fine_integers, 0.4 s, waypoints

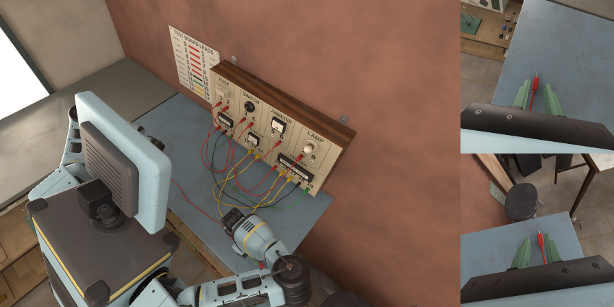R 381 -327 56, 0 -66 -75, -100 0 -1, 28. L 386 391 54, 1 58 -81, 100 -1 1, 28. Base. Camera 113 -419 1099, 44 40 -81, 68 -74 0
38083,-32710,5572,18012,-18111,6842,2784,38590,39127,5389,-18742,-18673,-6056,2786,0,0,0

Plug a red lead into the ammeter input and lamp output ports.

37676,-33448,1390,18012,-18298,6729,2784,38425,40201,1350,-18824,-18829,-5768,2786,-9,-1,0
